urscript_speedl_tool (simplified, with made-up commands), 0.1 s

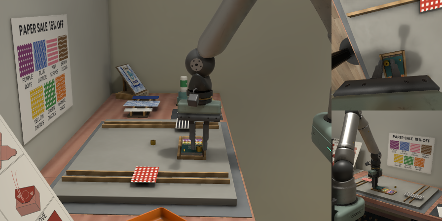R 85 368 1072, 0 100 0, -98 -1 17, 21. Base. Camera 422, 0 24 97, 100 1 0

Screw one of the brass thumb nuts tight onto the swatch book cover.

speedl(in_tool([-0.004, 0.001, 0.002, 0.05, 0.06, -2.03]), a=5)
rq_move(207)
set_base([0.000, 0.000, 0.00])
